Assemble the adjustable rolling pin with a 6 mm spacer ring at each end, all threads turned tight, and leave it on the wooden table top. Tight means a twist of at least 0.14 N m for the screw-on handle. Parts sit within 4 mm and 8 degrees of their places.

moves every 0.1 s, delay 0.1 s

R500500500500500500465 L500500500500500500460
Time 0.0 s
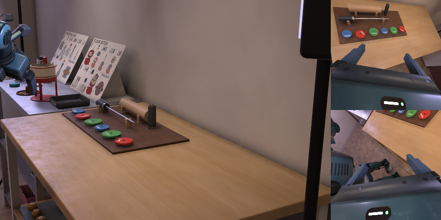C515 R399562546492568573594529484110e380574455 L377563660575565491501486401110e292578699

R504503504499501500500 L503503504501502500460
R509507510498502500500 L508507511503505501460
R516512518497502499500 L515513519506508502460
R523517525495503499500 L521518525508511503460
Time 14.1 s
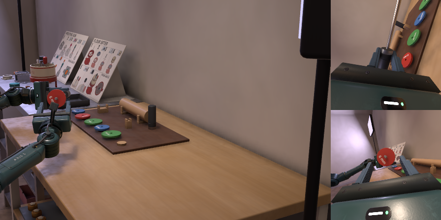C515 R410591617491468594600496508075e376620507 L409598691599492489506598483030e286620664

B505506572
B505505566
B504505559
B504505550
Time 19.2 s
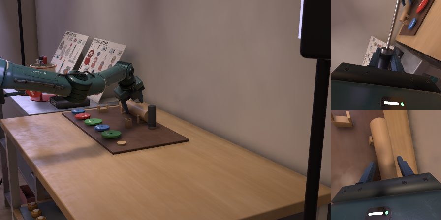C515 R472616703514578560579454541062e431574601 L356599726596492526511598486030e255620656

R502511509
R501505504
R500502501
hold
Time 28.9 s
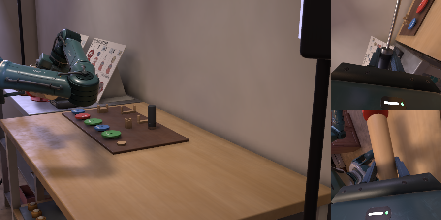C515 R394587640449585513583545534049e442567565 L356599726596492526511598486030e255620656

R498496503497500498500
R498496502497500498500
R498497503498500499500
R498498504
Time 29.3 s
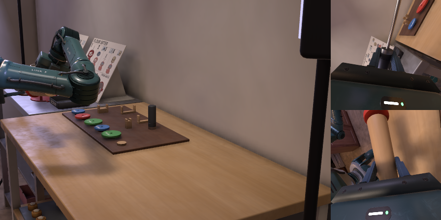C515 R393586641451586509584544532049e442567570 L356599726596492526511598486030e255620656

R498499505
R498501504
R498503502502500501500
R499504501504500502500
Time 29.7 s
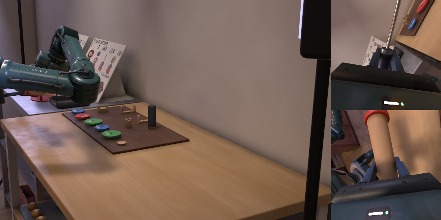C515 R392586643451587509584544532049e442568573 L356599726596492526512598486030e256620656

R500503501
R500501500501500501500
hold
hold
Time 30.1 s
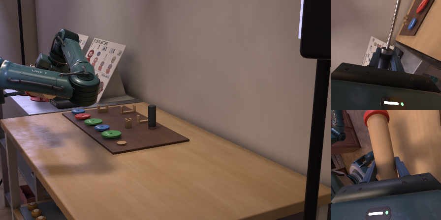C515 R392588644449585512583545534049e442569571 L356599726596493526511598487030e255620656

R495501508
R490503518
R485504528
R482505533
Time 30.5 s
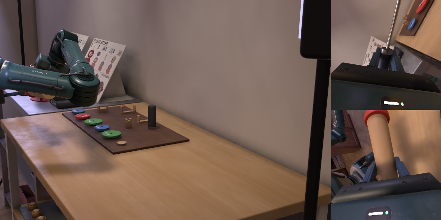C515 R390589647449585512583545534049e441570575 L356599726596493526511598487030e255620656

R480506536
R480506537
R480506537
R480506537
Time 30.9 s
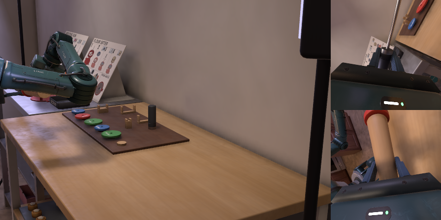C515 R382592663449585512583545534049e436572591 L356599726596493526511598487030e255620656

R480506537
R480505537
R480506537 L500499500499500499500
R480506536
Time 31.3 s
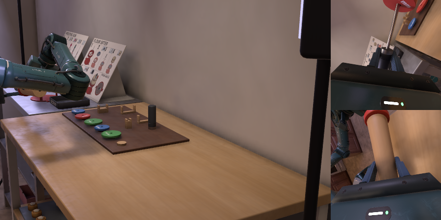C515 R374595679449585512583545534049e428572607 L356599726596493526511599487030e255620656

R483505531
R486504526
R490502519
R493501513
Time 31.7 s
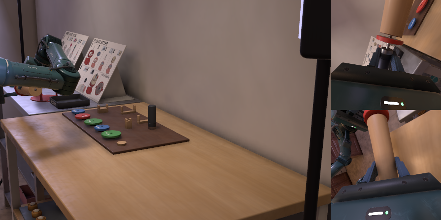C515 R367597692449585512583545534049e419571618 L356599726596492526511598487030e256620656

R496500507
hold
hold
hold
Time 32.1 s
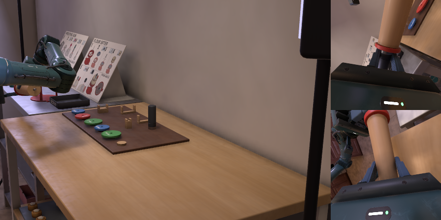C515 R365598697449585512583545534049e416570621 L356599726596492526511598487030e256620656

R500500499501500500513
hold
hold
hold
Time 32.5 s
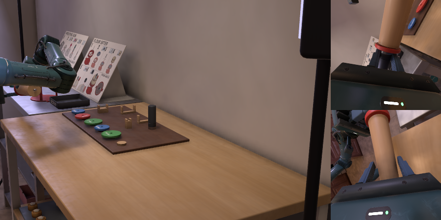C515 R365598697449585513583544534062e416570621 L356599726596493526511599487030e256620656

R503496500500500500513
R507488498
R516478497
R525472496501501500500
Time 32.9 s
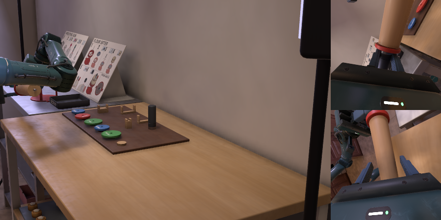C515 R366596696449585513583545534075e417569621 L356599726596493526511599487030e256620656

R536478496503502499500
R544491497505502498500
R546502498506503497500 L502499499497500498500
R541508499505503496500 L505499499494500496500
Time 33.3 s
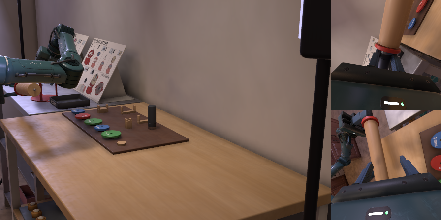C515 R383587694451585519585541534075e423565616 L356599726596493526511599487030e256620656

R536511498505503496500 L508499499491500494500
R535513497506503495500 L511499499488499493500
R534515496507504493500 L515500498485499492500
R532518495506505492500 L519500498484499490500
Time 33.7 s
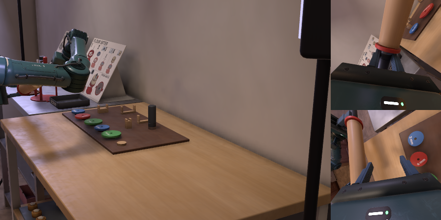C515 R399592693459587528589532533075e429567607 L360599726595489528518595473030e258621655

R530521494506505492500 L523500498484499490500
R528522494507505491500 L527500497484499490500
R526522493507505491500 L531501496485498490500
R525521493506505491500 L535502496485498490500
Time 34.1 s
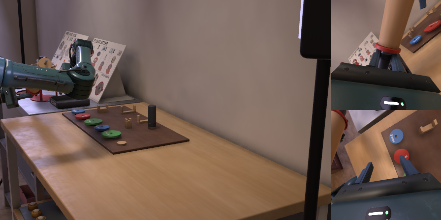C515 R411600691471588538594519529075e434570597 L369599725593485533530584455030e267622653

R523519494506505491500 L538502496486498491500
R519516495505504493500 L539502496486497491500
R515512496504503495500 L534502495489497492500
R510509497503502496500 L525501496493498494500
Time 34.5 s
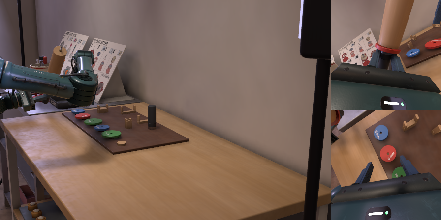C515 R421609688486587547597504523075e437573589 L387601722589480541543566439030e282622649

R505505498 L515500498495500497500
R502501499500501499500
R501500500 L500499500499500499500
hold
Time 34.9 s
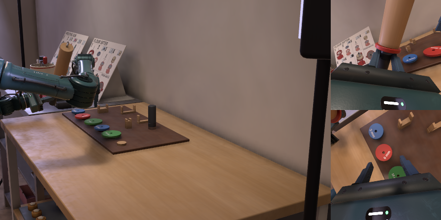C515 R423611687489586549598500521075e437574586 L393601722588480543545561435030e289620647

hold
L500498500
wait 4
L500498500
hold
L499498500
hold
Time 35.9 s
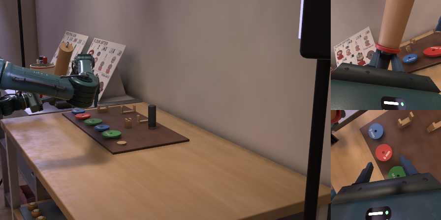C515 R423611687489587549598500521075e437574586 L393601722588480543546562436030e289620647

hold
R496507506
R493515513
R491523517
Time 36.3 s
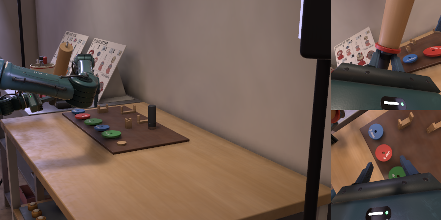C515 R423612688489586549598500521075e437575587 L392601722588480543546562436030e289621647

R493525518
R495522514
R497516510
R498509505
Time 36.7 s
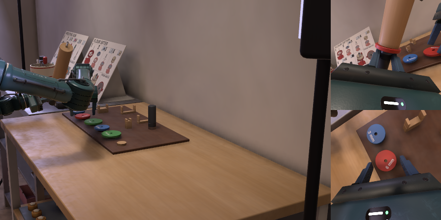C515 R420622695489587549598500521075e433579594 L392601722588480543546562436030e289621647

hold
hold
R500499499500500500475
hold
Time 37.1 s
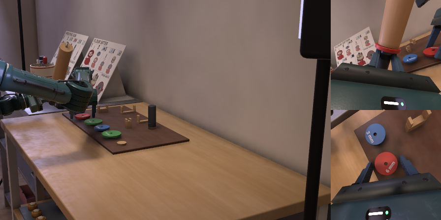C515 R420625697489587549598500521075e432580595 L392601722588480543546562436030e289621647

R500500500
hold
hold
hold
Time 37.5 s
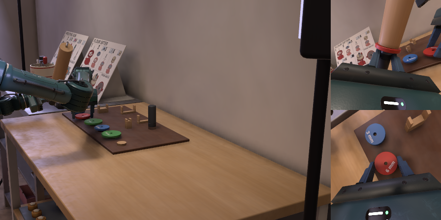C515 R420625697489587549598500521061e432580595 L392601722588480543546562436030e289621647

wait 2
R500490500
R500478499501499500500
R500465495504498501500 L500498500
R500457491507496502500
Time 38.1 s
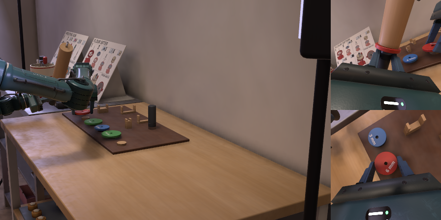C515 R420620697489586549598500522061e433578595 L392601722588480543546562436030e289621647

R500452486510493503500
R500451483512491504500
R500451481514491504500
R500451480514491504500
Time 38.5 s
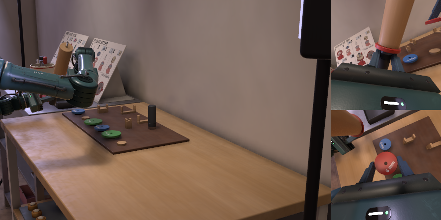C515 R420600691481578560595500531061e438574585 L393601722588480543546562436030e289620647

R500451480513491505500
R501451480513491505500
R501451480513491505500
R502451480513491505500
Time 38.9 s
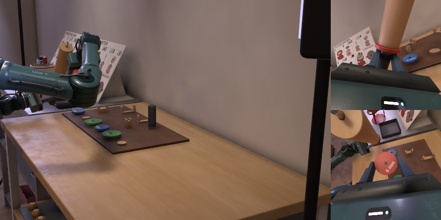C515 R420579683468563571590498543061e441570573 L393601722588480543546562436030e289620647

R502451480512491505500
R502452480512491505500
R501457483512491505500
R499466488510492504500
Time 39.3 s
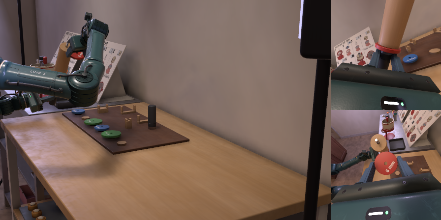C515 R420556673453544576583494555061e442567566 L392601722588480543546562436030e289620647

R496486497506495503500
R494503505 L500499500
R495507506
hold
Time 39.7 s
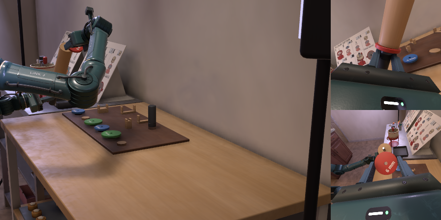C515 R419551672447537576580493560061e442568566 L393601722588480543546562436030e289620647

hold
hold
R500500499501500500500
hold
hold
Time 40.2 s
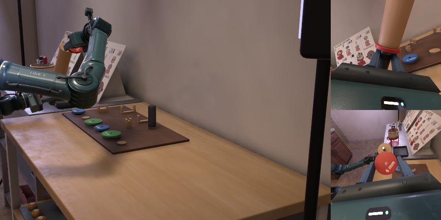C515 R418552673447537576580492560061e442569566 L393601722588480543546562436030e289620647

R500499500
hold
hold
R495495505
R490490511499500500500
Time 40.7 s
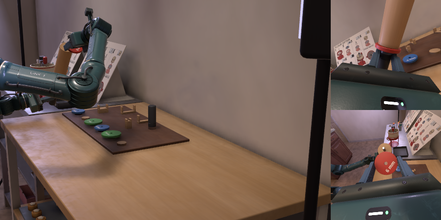C515 R418551673447536576580492560061e442569566 L393601722588480543546562436030e289620647

R486487515
R485487516499500499500
R488492513
R492498509
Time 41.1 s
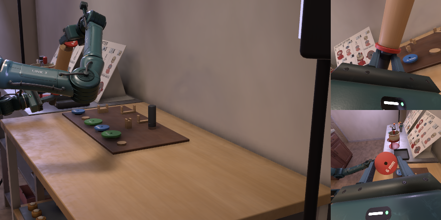C515 R413546680447538576580492560061e442567574 L393601722588480543546562436030e289620647

R496500504
hold
hold
hold
hold
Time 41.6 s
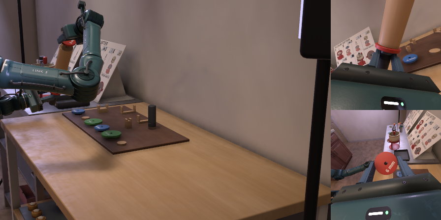C515 R411546681447538576580492560061e441567577 L393601722588480543546562436030e289620647

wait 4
R500500500
R499501500
R498503501
R498504502
R498504503
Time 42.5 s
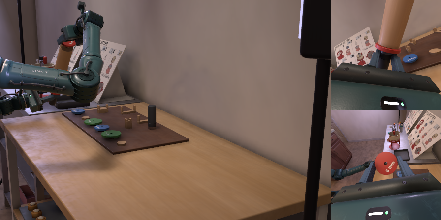C515 R411547682447538576580492560061e441567577 L393601722588480543546562436030e289620647

R498504503
R498503503498500499500
R498502503495500497500
R497502503493500496500
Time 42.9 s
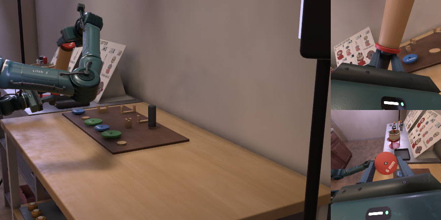C515 R410549683447540575580493560061e441568578 L393601722588480543546562436030e289620647

R497503503494500497500
R498504503
R498504502500500500500
R498504501504500502500
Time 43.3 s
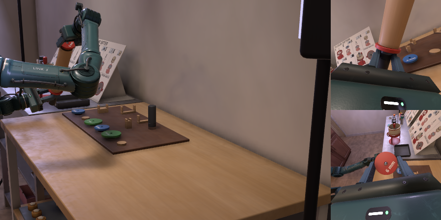C515 R409550685449547572580494560061e441565582 L393601722588480543546561435030e289620647

R499503501507500504500
R500503500507500504500
R500501500504500502500
hold
